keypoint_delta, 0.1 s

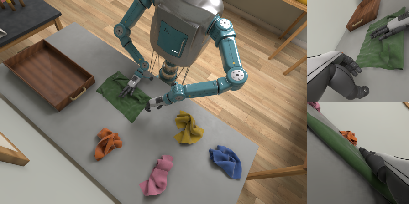R -49 1028 615, -27 88 -39, -53 -47 -70, 29, tips 56 104 74, 27 143 97, 5 153 102. L 111 904 448, 1 100 1, 99 -1 14, 40, tips 15 -20 124, 21 -74 125, 4 -75 126. Base. Camera 1792, 10 87 48, 99 -12 0

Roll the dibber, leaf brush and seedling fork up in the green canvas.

R496503495501504506496500499t500499502i500500500m500500500 L500500499504501502495501500t500500500i500500500m500500500 B500500500
